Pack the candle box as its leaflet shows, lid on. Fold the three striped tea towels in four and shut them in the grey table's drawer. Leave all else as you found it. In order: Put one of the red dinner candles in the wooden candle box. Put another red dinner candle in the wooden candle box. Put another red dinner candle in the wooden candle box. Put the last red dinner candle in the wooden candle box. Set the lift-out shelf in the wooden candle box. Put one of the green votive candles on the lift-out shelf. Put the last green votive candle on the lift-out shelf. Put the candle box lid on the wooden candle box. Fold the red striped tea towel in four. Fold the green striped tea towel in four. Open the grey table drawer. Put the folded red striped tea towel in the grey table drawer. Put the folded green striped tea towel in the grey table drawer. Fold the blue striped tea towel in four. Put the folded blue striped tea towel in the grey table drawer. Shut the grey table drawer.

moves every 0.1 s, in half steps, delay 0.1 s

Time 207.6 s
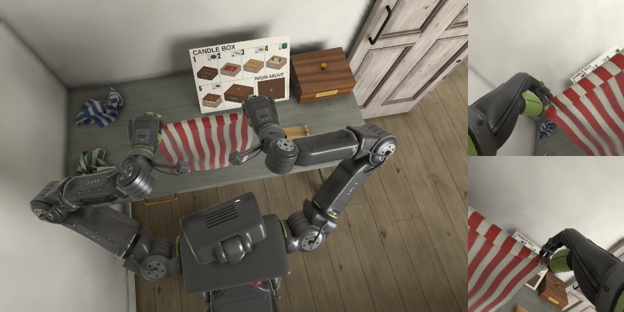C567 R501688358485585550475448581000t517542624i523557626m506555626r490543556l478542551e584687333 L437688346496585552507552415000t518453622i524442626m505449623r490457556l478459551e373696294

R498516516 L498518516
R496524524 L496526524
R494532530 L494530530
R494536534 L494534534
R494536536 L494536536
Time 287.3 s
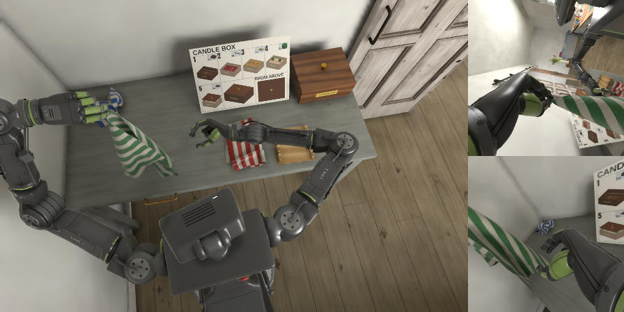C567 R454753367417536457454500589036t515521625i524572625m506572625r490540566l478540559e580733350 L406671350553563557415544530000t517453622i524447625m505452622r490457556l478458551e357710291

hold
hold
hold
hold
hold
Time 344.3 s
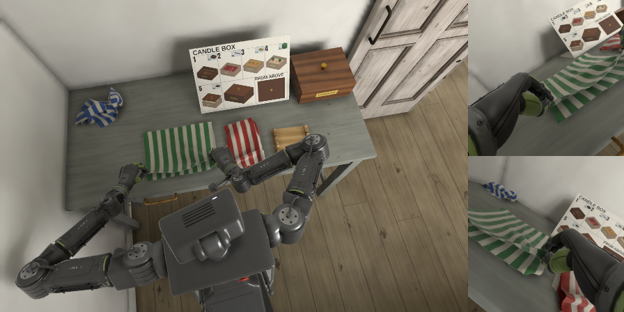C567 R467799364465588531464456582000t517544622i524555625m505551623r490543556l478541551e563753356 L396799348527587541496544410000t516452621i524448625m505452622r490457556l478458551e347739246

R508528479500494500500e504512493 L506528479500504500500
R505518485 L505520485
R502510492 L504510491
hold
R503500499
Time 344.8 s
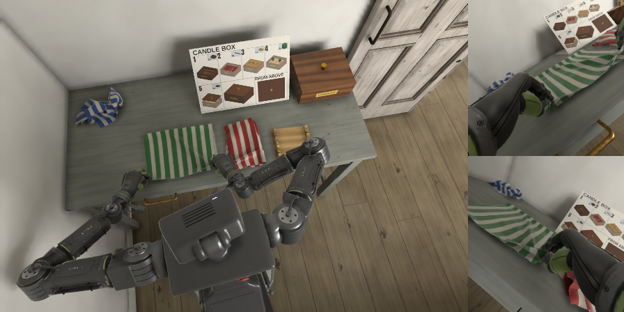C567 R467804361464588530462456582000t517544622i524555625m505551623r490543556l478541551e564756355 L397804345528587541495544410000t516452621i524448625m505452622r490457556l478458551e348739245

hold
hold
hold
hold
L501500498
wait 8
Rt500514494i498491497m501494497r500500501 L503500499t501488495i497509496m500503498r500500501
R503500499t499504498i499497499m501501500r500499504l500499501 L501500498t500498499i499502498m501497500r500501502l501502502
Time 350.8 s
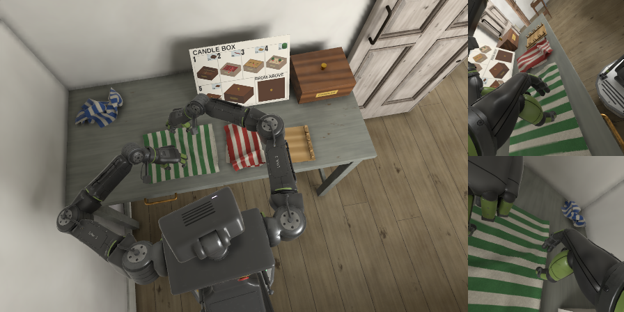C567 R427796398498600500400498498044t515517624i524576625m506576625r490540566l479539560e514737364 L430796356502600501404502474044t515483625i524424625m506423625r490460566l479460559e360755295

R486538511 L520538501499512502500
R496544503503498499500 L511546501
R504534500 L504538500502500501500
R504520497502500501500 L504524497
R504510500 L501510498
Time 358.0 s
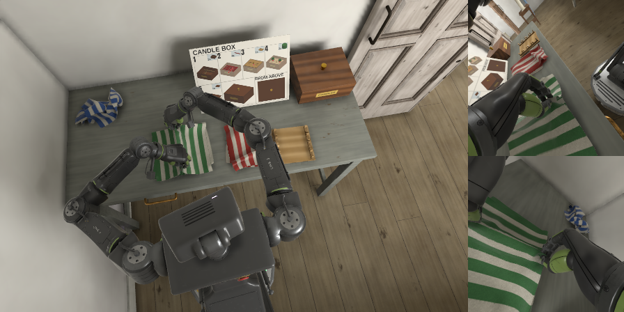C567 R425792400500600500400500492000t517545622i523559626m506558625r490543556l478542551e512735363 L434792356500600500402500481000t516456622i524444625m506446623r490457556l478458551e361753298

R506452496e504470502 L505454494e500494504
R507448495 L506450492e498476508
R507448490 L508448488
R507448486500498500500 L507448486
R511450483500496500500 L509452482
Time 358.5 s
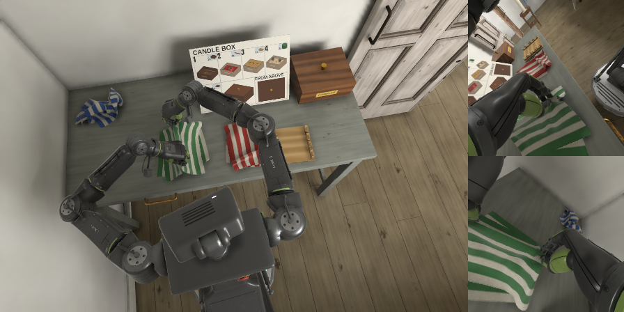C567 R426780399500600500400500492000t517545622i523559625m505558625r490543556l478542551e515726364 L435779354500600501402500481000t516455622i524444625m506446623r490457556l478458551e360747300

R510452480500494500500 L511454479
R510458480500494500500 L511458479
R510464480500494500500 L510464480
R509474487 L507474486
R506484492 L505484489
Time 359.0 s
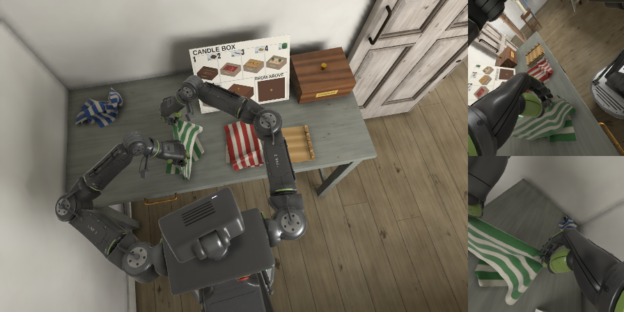C567 R428768394500600501401500487000t517545622i523559625m505558625r490543556l478542551e519721364 L437769349500600501402501481000t516455622i524444625m506446623r490457556l478458551e360743300

R504492496 L504492493
hold
hold
hold
hold
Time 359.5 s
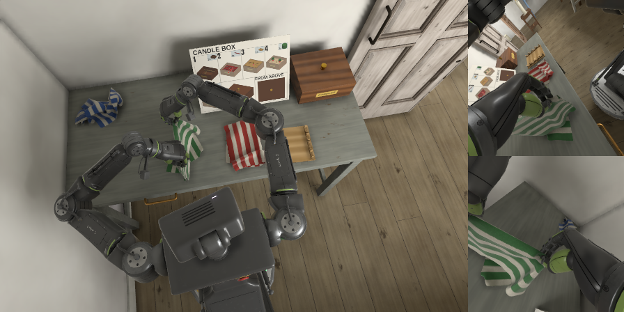C567 R429767393500600500401500487000t517545622i523559625m505558625r490543556l478542551e519721364 L437767348500600501402501481000t516455622i524444625m506446623r490457556l478458551e359743300

hold
hold
R503498499500498500500
hold
hold
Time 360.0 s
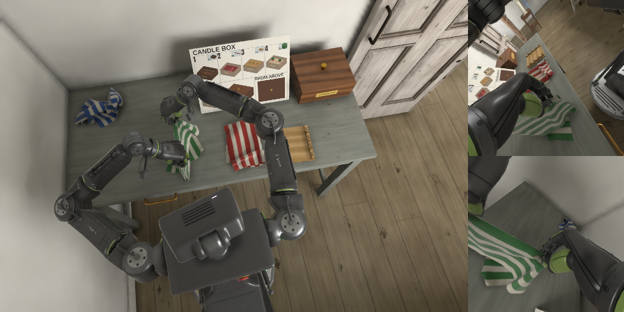C567 R429767393500600500401500486000t517545622i523559625m505558625r490543556l478542551e519721364 L437767348500600501402501481000t516455622i524444625m506446623r490457556l478458551e359743300

hold
hold
hold
hold
hold
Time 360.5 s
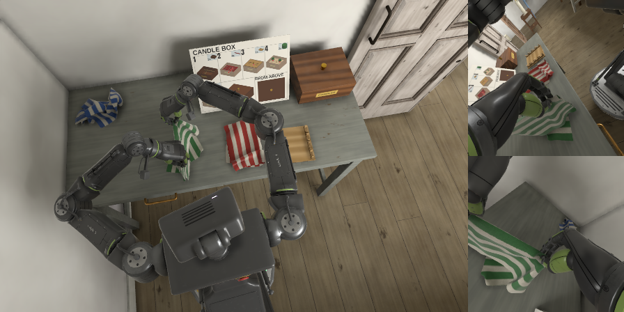C567 R429767393500600500401500486000t517545622i523559625m505558625r490543556l478542551e519721364 L437767348500600501402501481000t516455622i524444625m506446623r490457556l478458551e359743300

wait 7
R502502501 L502496501
R501508503500502500500 L501494503
R500516504 L499492506
R501524507500502500500e491512500 L498490513499498502500
R499532511e487512498 L497490514499496502500
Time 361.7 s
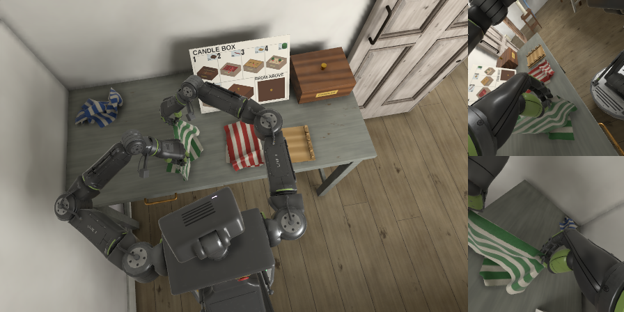C567 R428771395500600500401500487000t517545622i523559625m505558625r490543556l478542551e518723364 L437766350500600500402500480000t516455622i524444625m506446623r490457556l478458551e360742301

R499536511499502502500e487520500 L496488516500496500500
R499538511500504500500 L495488515500496500500
R500538513 L496486516500496500500
R500538513502502501500 L496486516500496500500
R501540512502502501500 L496486516500496500500
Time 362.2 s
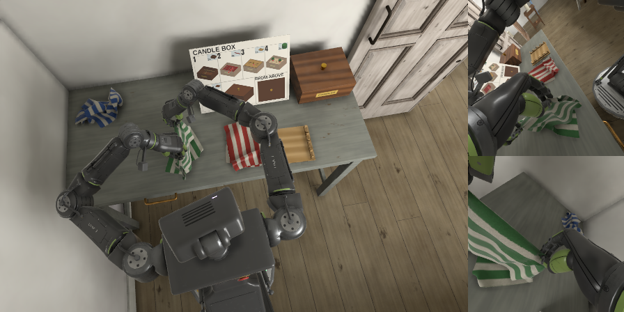C567 R427782398500600499401500489000t517545622i524559625m505558625r490543556l478542551e515729364 L434764356500600500403500476000t516455622i524444625m506445624r490457556l478458551e361741303

R503542513502504501500 L497486514500496500500t502480490
R503542513 L498484513502496501500m499511494e504488506
R503544513 L498482513e504488506
R504546511 L498482513500498500500e506488510
R503546508503502499500 L497482514500496500500t504479490
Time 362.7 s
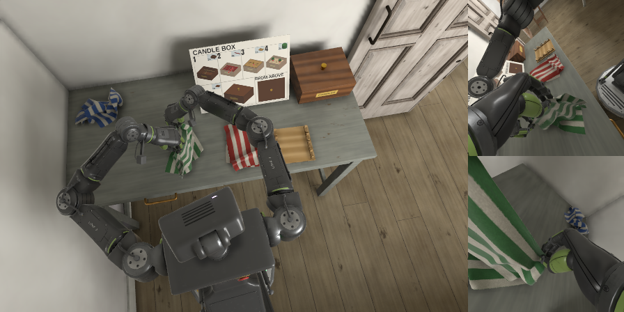C567 R427793400500600499400500490000t519546622i524558625m505555624r490543556l478542551e512736364 L432761361500600500404500473000t514455622i524445625m504443626r490457556l478458551e362739305

R504544509503504499500 L498482513500496500500i497513495
R506544510 L499480511m501514492
R506540510 L501480507501498498500i497511496
R507532508 L503480504t508477489i497511496
R509526509503502499500 L504478497t508476489m500513493
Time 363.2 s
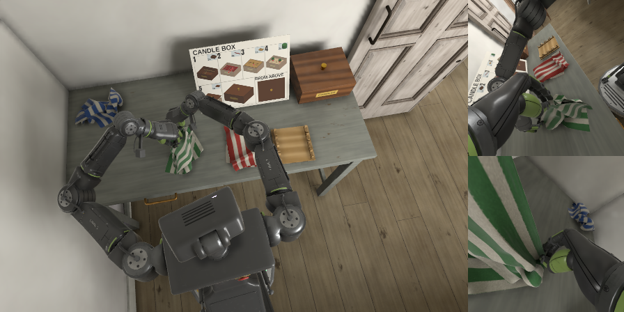C567 R426802401500600499400500492000t519546622i524558625m505554624r490543556l478542551e510741363 L431760365501600499405500470000t510454621i522449624m505447623r490457556l478458551e363738307

L504484497502498501500
hold
hold
hold
hold
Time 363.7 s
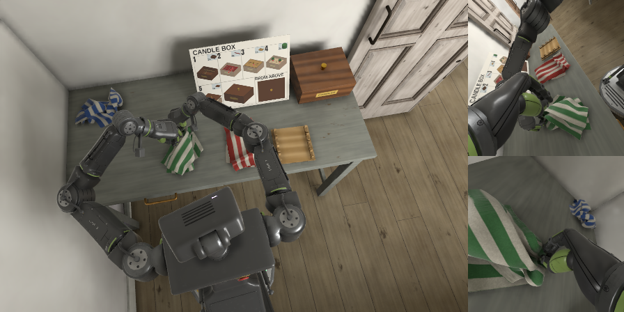C567 R427804402500600500400500492000t518546622i523558625m505554624r490543556l478542551e510742362 L431758365500600500405500469000t512451621i522451624m505446624r490457556l478458551e363737307

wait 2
Lt505485494i499506497m501509496r500499499
Lt504494497i500502499m501505498r500499498l500499498
Rt500518492i498487496m500492496r500500501 Lt504502501i501498501m500501500r500499498
Rt499508496i499492497m501497498r500499502l500500501 L499498497500498500500t503506501i502497501m499500500r499500500l501500500
Rt497492502i500501500m501505501r500498506l501498506 L497500496500496500500i502497501r500501501l500501501
Rt497486502i500504500m501508501r500497507l501498507 L494502495500492500500t502506501i501496501m500499500r500503503l501501503
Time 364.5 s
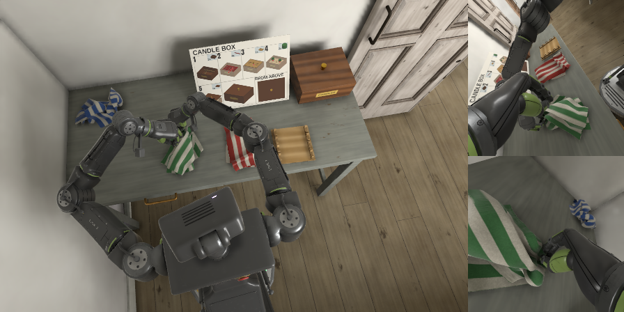C567 R427804402500600500400500492000t518545622i524558625m506554624r490542557l478542552e510742362 L431758365500600500405500468000t514455622i524449625m505444625r490456554l478457549e363738306

R503496499t496482502i500507500m500511501r500499507 L490504493500488500500t501508502i501495501m500497501r500501507l501503505
R503492499t498488501m500508501l500499503 L486504493500486500500t500508502i500495501m501497501r500502507l501503508
R502488496t500492501i500506500m500506501r500500502 L487506491500484500500t500507501i500495500m501497500
R502486496t500497500r500500501 L487506491500484500500r500500502
R504482497t500496500i500504500m500503500r500500501 L487506491500486500500t500503500i499497500m500497500r500500502l501500502
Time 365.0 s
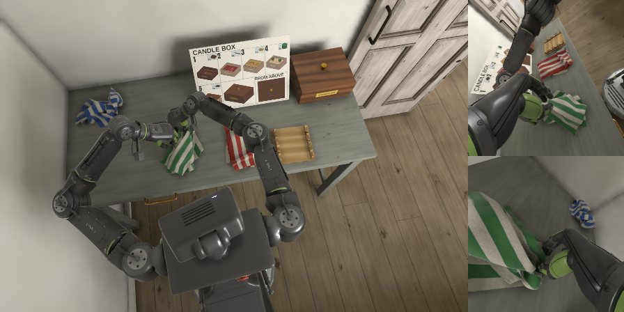C567 R427802402500600500400500492024t515527624i524566625m506567625r490540565l479539559e510741362 L427760363501600500410501457009t515465624i525442626m506441625r490460562l478461558e359738301

R504476497t500498500 L486506493499484502500t500501501m500498500r500500502
R505474498t500498500i500502500m500502500 L486506493501484503500t500502501i499498500m500498500r500500502
R508478497500502500500 L486506493502484501500r500500502
R514480498500506500500t500498500i500502500m500503500 L486506493500484500500t500503500i500497500m500497500
R524472496500510500500m500502500e533472510 L487506491500486500500
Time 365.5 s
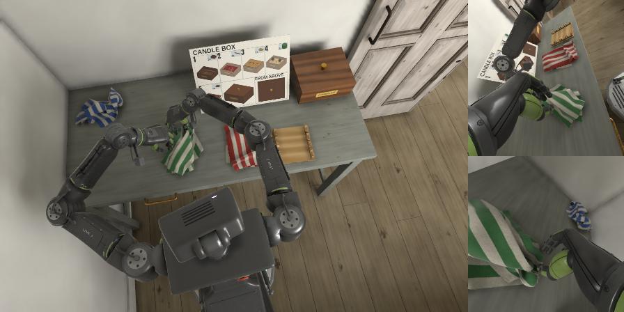C567 R428797402500600500400500493030t515524624i524570625m506570625r490540566l479539559e513738364 L422762362500600500418500443015t515468625i524438625m506438625r490459565l479461559e356739295

R533462497500514500500t500496500i500504500m500504500 L487506491500484500500t500503500i500497500m500497500
R538456495499516502500i500503500 L487504491500484500500
R540456491500518500500t500497500i500503500m500503500 L486504493500484500500t500503500i500497500m500497500
R540462487500522500500 L486506493500484500500
R538472483500526500500t501498500 L484506492499484502500t500503500i500497500m500497500
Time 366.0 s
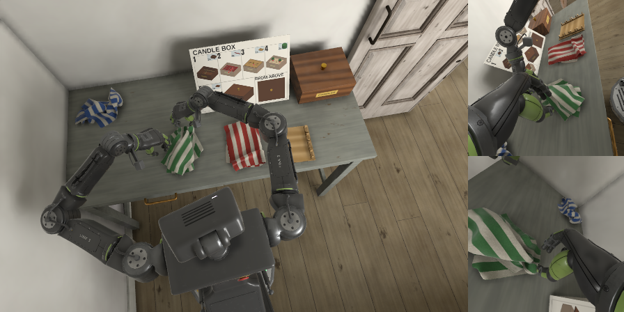C567 R437787401500600500400500509039t514520624i524574625m506574625r490540566l479539559e529727366 L418764360501600500427501432023t515472625i524434626m506434625r490459566l479461559e353739289

R538480479500530500500e545450496 L487506491499486502500
R537486476500530500500e540446491 L486506493500486500500t500503500i500497500m500497500
R538488474500530500500e535448488 L486506493500484500500
R538488474498532499500i500501500m500501500e527450487 L486506493500484500500t500504500i500497500m500497500
R538486474498532499500e524446483 L487506491500484500500
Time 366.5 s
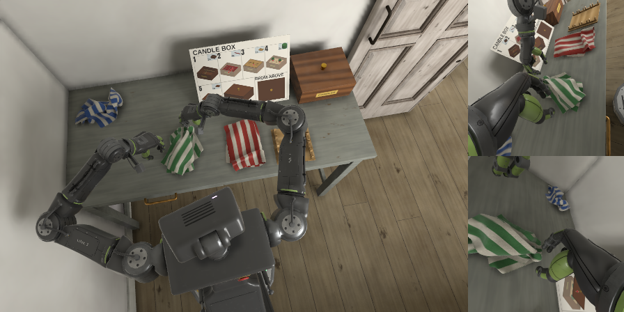C567 R447783395500600501407500536041t515519624i524575625m506575625r490540566l479539559e540712363 L413767358500600500438500421031t514476625i524430626m506430625r490459566l479461559e351739283

R539488472499532502500t500499500e521448481 L487506491500484500500t501503500i500497500m500497500
R539488472499532502500e522460484 L486506493500484500500
R538488474498532499500e522474487 L486506493500486500500t500503500i500497500m500497500
R538488474498532499500 L486506493501486503500
R535490475500530500500 L486506493499484502500t500503500i500497500m500498500
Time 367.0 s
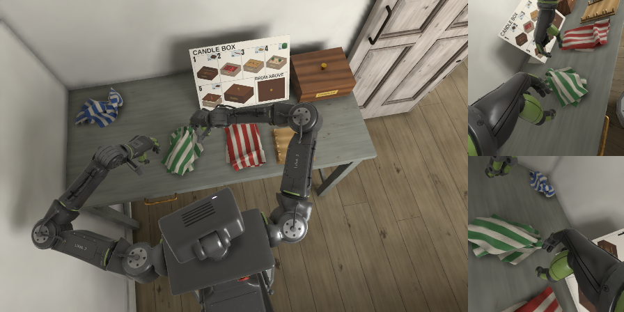C567 R457780388500600500422500562043t515518624i524575625m506576625r490540566l479539559e547701359 L408769356501600500450501413039t515480625i524426626m506426625r490459566l479461559e349739278

R530488480500528500500 L487504494500486500500
R525490481498522499500i500501500m500501500 L492504494500490500500m500498500
R518494487500514500500 L494502495500494500500t500501500m500499500
R511498492501508498500 L497500496500496500500
hold
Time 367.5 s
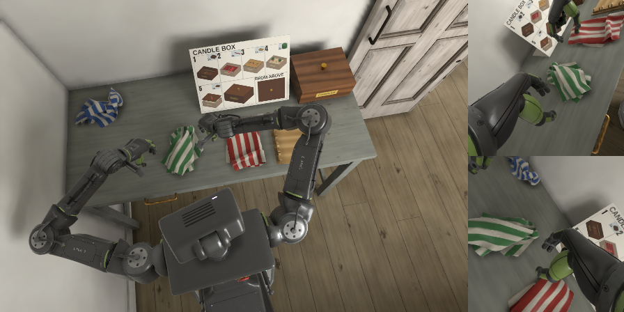C567 R463778384499600500436499577043t515518624i524576625m506577626r490540566l479539559e550699357 L405771355500600500459500409043t515482625i524424626m506424625r490459566l479461559e348739275

hold
hold
L507500499
L513506497500496500500i500501500m500501500
L522518496500492500500e504500511
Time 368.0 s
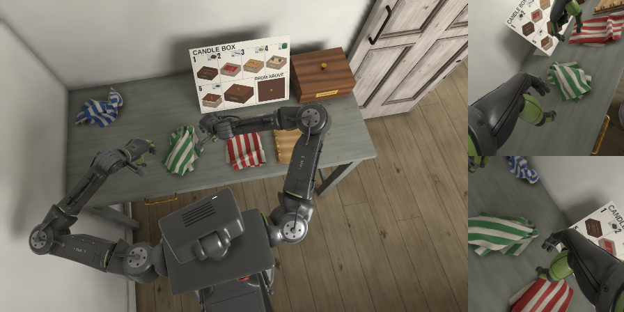C567 R463778384500600500437500577044t515518624i524576625m506577626r490540566l479539559e550699357 L406771355501600500461500408043t515482625i524424626m506424625r490459566l479461559e349739276

L530526493499490502500t500498500
L538530492500488500500t500499500i500501500m500501500
L542536492500486500500t500499500
L545538491500484500500t500495499i500503499m500503499r500500499
R503498499 L545538491502484501500t500499500i500501500m500501500r500500501
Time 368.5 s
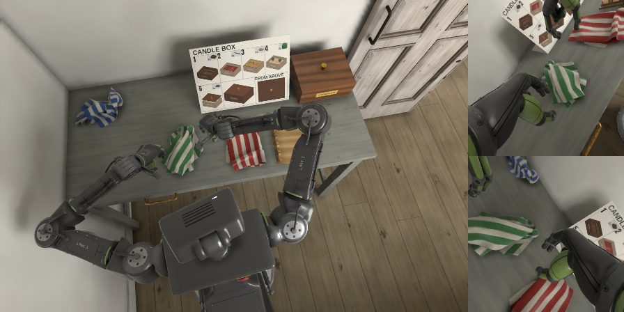C567 R463778384500600500437500577044t515518624i524576625m506577626r490540566l479539559e550699357 L416781353500600500473500404040t515481624i524426625m506426625r490459566l479461559e351743281

L544538493502484501500t500495500i500503500m500502500r500500499
L544538493500484500500t500501500i500499500m500499500r500500501
L542540492499484502500t500495499i500502499m500503499r500500499
L538540492499486502500t500501500i500501500m500501500r500500501
L530546495500492500500i500501500
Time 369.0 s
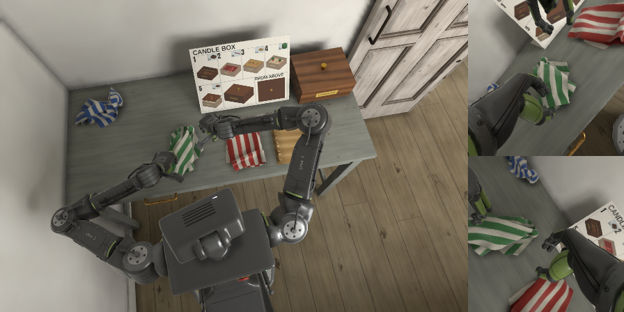C567 R464778384500600500437500577044t515518624i524576625m506577626r490540566l479539559e550699357 L427792352500600500488500401033t515476624i524428625m506428625r490460565l479461559e357752291

L520550496
L510548498i500499500
L507542499
L504528500
L503516499
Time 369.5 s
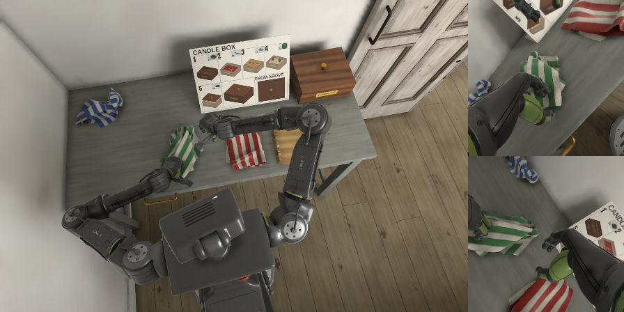C567 R463778384500600500437500577044t515518624i524576625m506577626r490540566l479539559e550699357 L430805352500600500489500401036t515478624i524428625m506428625r490460566l479461559e359759291

L503506499
L501502498
hold
Lm500499500
L501498498m500499501
hold
Lt500494499i500502500m500503500r500500499
Lt500498500m500502500r500501500
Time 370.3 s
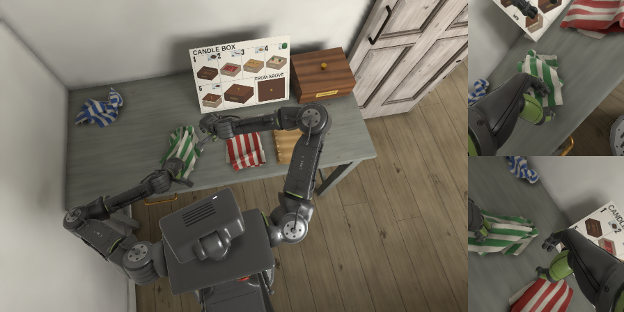C567 R464778384500600500437500577044t515518624i524576625m506577626r490540566l479539559e550699357 L430806352500600500489500401036t515478624i524428625m506428626r490460566l479461559e359760291

Lt500493499i500503500m500504499r500500499
Lt500499500i500503500m500502500r500500501
Lt500495499m500503499r500500499
Lt500501500m500501500r500500501
Lt500495499i500502499m500503499r500500499
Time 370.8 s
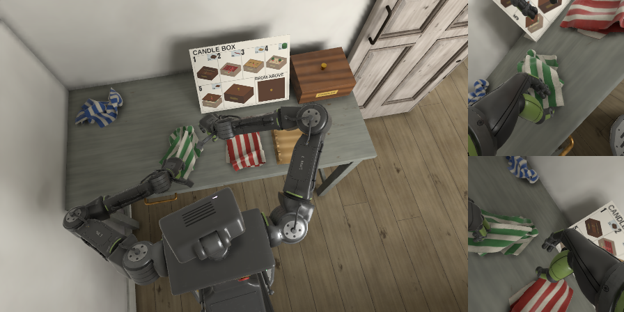C567 R464778384500600500437500577044t515518624i524576625m506577626r490540566l479539559e550699357 L430806352500600500489500401025t515472623i524432625m506432625r490460566l479461559e359760291

Lt500500501i500503500m500502501r500500501
Lt500497500i500502500m500502500r500500499
Lt500502501i500501501m500501501r500500501
Lt500495499i500502500m500503499r500500499
Lt500499500i500503500m500502500r500500501
Lt500495499m500503499r500500499
Lt500503500i500499500m500499500r500500501
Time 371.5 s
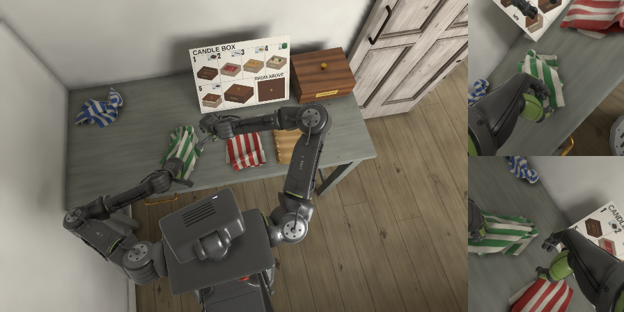C567 R464778384500600500437500577044t515518624i524576625m506577626r490540566l479539559e550699357 L430806352500600500489500401017t515468623i524436625m506436625r490460566l479461559e359760291

Lt500495499i500503499m500503499r500500499l500500499
Lt500500501i500502500m500502501r500500501l500500501
Lt500497500m500501500r500500499l500499500
Lt501490497i499505499m500505498r500500497l500499498
Lt500499500i500501500m500501500r500500499l501500500
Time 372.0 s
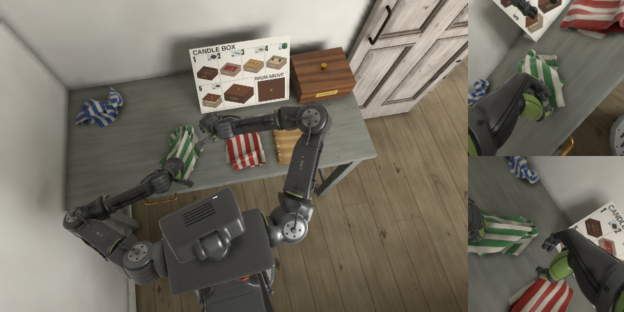C567 R464778384500600500437500577044t515518624i524576625m506577626r490540566l479539559e550699357 L430806352500600500489500401010t515464623i523439625m506439624r490460565l479460559e359760291

Lt500495498i500503499m500504499r500500498l500500499
Lt499505502i500498501m500498501r500500502l500501501
Lt500495499i499503499m500502499r500499500l500500499
Lt500503501i500499500m500499500r500500502l500500501
Lt501493498i500504499m500505499r500500499l500500499
Lt500502501i501498501m500499501r500500501l500500501
Lt501493498i500502499m500502499r500500499l501500499
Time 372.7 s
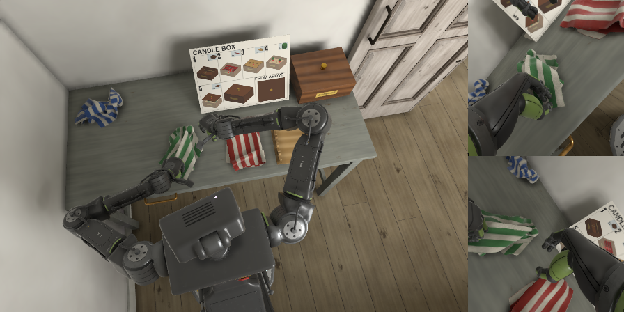C567 R464778384500600500437500577044t515518624i524576625m506577626r490540566l479539559e550699357 L430806352500600500489500401002t516460622i523443624m506443623r490460565l478461558e359760291

Lt499507502i500497501m500497501r500500501l500500501
Lt500499500i500501500m500501500r500500499l501500500
Lt499504502i500500501m500501502r500500501l500500501
Lt500500501i500499500m500499500
Lt501492498i499504499m500503499r500500499l500500499
Lt500499500i500500501m500501500r500500501l500500501
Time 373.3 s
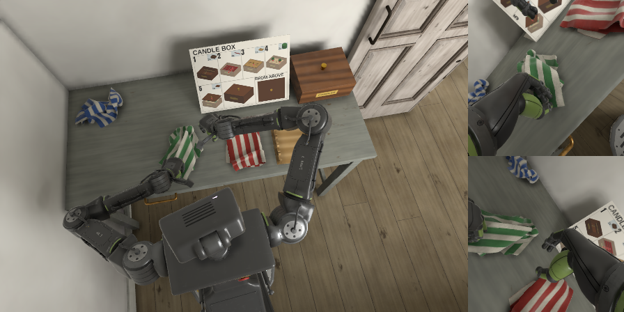C567 R464778384500600500437500577044t515518624i524576625m506577626r490540566l479539559e550699357 L430806352500600500489500401005t515462624i523441625m506443624r490460566l479461559e359760291

Lt500494498i500503499m500504499r500500499l500500499
Lt499501502i501502501m500503501r500500501l500500501
Li501504500m500503501
Lt500500502m500503502
Lt500496500i500505500m500505500
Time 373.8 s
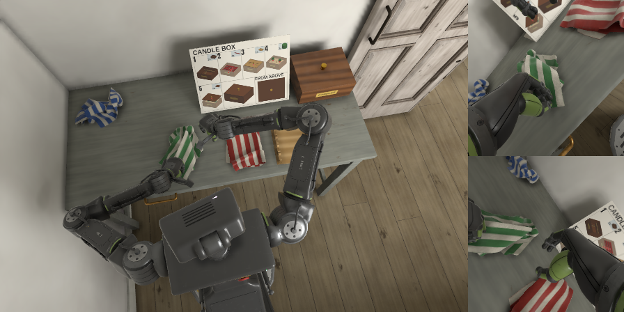C567 R464778384500600500437500577044t515518624i524576625m506577626r490540566l479539559e550699357 L430806352500600500489500401000t515458624i524446625m506447625r490460566l478461559e359760291

Lt500495500i500504500m500506500
Lt500495499i499505499
Li499503499m499503498
Lt501485495i498508498m499509496r500500498l501500498
Lt502476491i497511496m498513493r500500497l501500497
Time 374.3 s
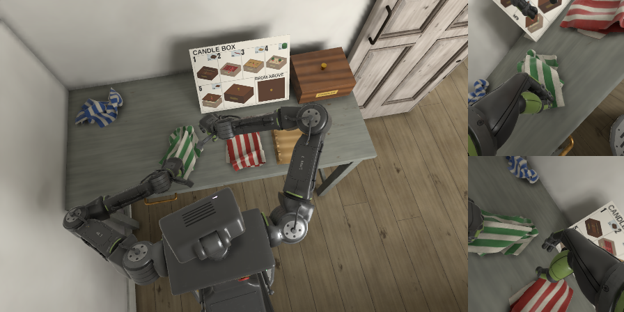C567 R464778384500600500437500577044t515518624i524576625m506577626r490540566l479539559e550699357 L430806352500600500489500401000t515457625i524450626m507450626r490460566l479461559e359760291

Lt502473489i496513495m498514493
Lt502473489r500500497l501500497
Li495512495r500500497
Lt502473489i495512495r500500497l500500498
Lr500500497l500500498
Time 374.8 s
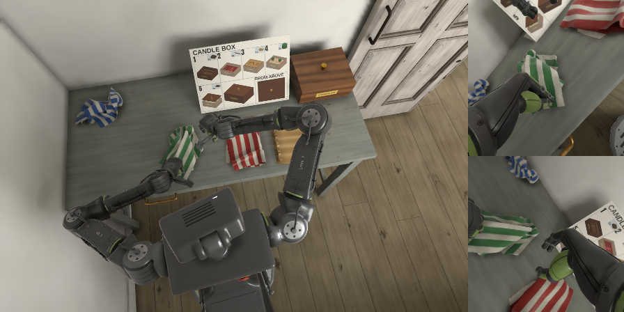C567 R464778384500600500437500577044t515518624i524576625m506577626r490540566l479539559e550699357 L430806352500600500489500401000t516455625i525451625m507452626r491460560l479461555e359760291

Lt499501499i499498500m499498499r499499499l500499499
Lt500502498m499497499r499499502l500499502
L501494498t500491497i498504499m498505498r500499503l500500503
L500488500t501480494i497509497m499511496r500499501l500500501
L498476504t503471490i496512495m499514494r500499498l500499498e496482507
L496464507t501498499i500499500m500498499l500499498
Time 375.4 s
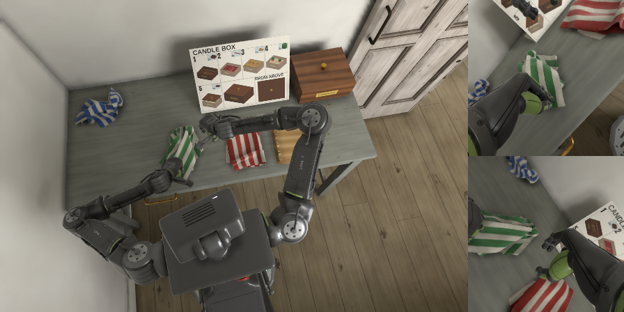C567 R464778384500600500437500577044t515518624i524576625m506577626r490540566l479539559e550699357 L430804352500600500489500401000t515457625i524452625m506452626r490459562l479460556e359758292

L495456511t501501498i501497500m499497499r500500501l500500501
R501498498 L495452515m500497500r500501503l501501503
L494450521t501500498m500499500r500501504l501501504
L492450525t501496498i501499500m500501500l501501502
L492454525t501494498m500502499r499500500l500500499
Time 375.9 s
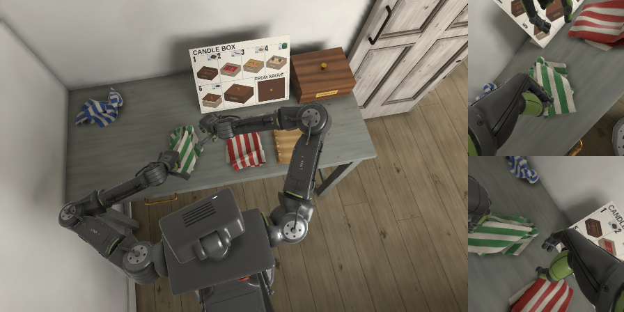C567 R463778384500600500437500577044t515518624i524576625m506577626r490540566l479539559e550699357 L428792357500600500489500401000t514459624i523452625m506449626r490459564l479461558e359752295

L495462522r500500498
L497472514
L498480508r500499498l500500499
L498490504l500500499
hold
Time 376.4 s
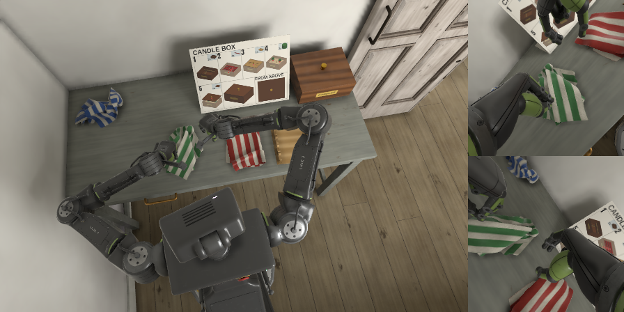C567 R463778384500600500437500577044t515518624i524576625m506577626r490540566l479539559e550699357 L427784361500600500489500401000t514459624i524452625m506450625r490459562l478460556e359749297

hold
Lt501495498m500502499
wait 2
R496500494500498500500 L495498497
R493502487500494500500t500501500m500499500 L484496496t501497499i501495501m500501499
R484504474500490500500t500500501i500499500 L467496495500502500500t501502500i502494501m500496500r500500502l501500502
R477508466500486500500t500501500i500499500 L453496492500504500500t501506500i502490501m500493500l501501504
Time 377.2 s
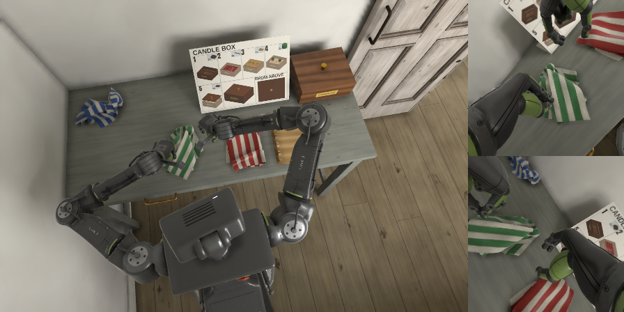C567 R462778382500600500434500575043t515518624i524576625m506576625r490540566l479539559e548699357 L424784361500600500488500401000t514459624i524452625m506449625r490459561l478460556e357748294

R470510458500484500500m500499500 L440496490500506500500t501512500i501485501m500488500r500500502e472482445
R465512453499482502500 L433496491500506500500t501506500i501490500m500495500r500500502l500500502e469478437
R466512452499480502500i500499500m500499500 L428496491500504500500t500510500i500487500m500490500r500500502
R466514452500480500500i499500500e463502506 L428496491500504500500t500506500i499493499m500494500
R465512453500480500500t500505500i500498500m500497500r500500499 L431496490500506500500t500510500i499491499m500490500r500501501
